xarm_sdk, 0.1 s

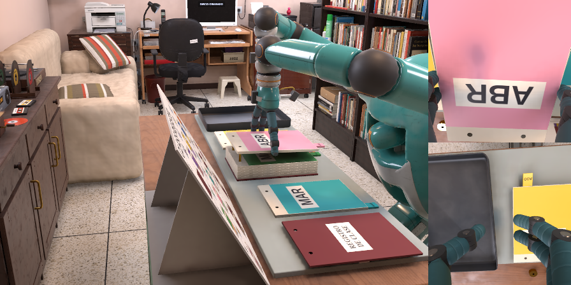R 392 -311 139, 0 0 -100, 10 99 0, 36, tips 0 -27 145, 12 26 147, -12 26 147. L 497 -27 89, 1 0 -100, 10 99 0, 126, tips 0 81 142, 12 -80 143, -12 -81 143. Base. Camera 932 1011 488, -26 -90 -34, -96 27 0
right.set_servo_cartesian([392.3, -310.6, 138.9, -179.9, -0.1, 174.1])
right.set_gripper_position(241)
right.move_thumb(0.0, -27.1, 145.1)
right.move_index(11.5, 25.5, 146.7)
right.move_middle(-11.5, 26.0, 146.8)
left.set_servo_cartesian([496.7, -26.8, 88.7, -180.0, 0.5, 174.2])
left.set_gripper_position(850)
left.move_thumb(0.0, 80.9, 142.0)
left.move_index(11.5, -80.4, 142.5)
left.move_middle(-11.5, -80.6, 142.6)
base.move(0.0, 0.0, 0.0)

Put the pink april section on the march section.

right.set_servo_cartesian([392.4, -310.5, 139.1, -179.9, -0.1, 174.1])
right.set_gripper_position(239)
right.move_thumb(0.0, -26.9, 145.1)
right.move_index(11.5, 25.4, 146.7)
right.move_middle(-11.5, 26.6, 147.1)
left.set_servo_cartesian([496.7, -26.9, 102.4, -180.0, 0.4, 174.7])
left.move_thumb(0.0, 68.7, 147.4)
left.move_index(11.5, -70.6, 146.5)
left.move_middle(-11.5, -70.6, 146.6)
